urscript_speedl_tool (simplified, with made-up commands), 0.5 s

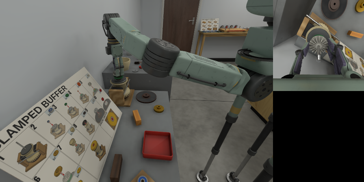R -117 284 690, 0 100 0, 45 0 -89, 56. Camera 470, -2 52 85, 100 4 0

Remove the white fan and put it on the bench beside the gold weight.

speedl(in_tool([0.000, 0.000, -0.136, 0.00, 0.00, 0.00]), a=5)
rq_move(156)
